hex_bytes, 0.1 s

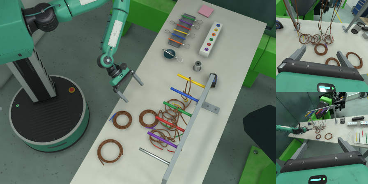R -569 1163 459, 90 44 8, 0 20 -98, 110. L -43 1421 728, 64 57 -51, -62 0 -78, 110. Camera 2454, -1 89 46, 100 1 0

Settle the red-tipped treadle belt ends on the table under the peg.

8007F37FA8008008000007FD7E97E97FD80D808000
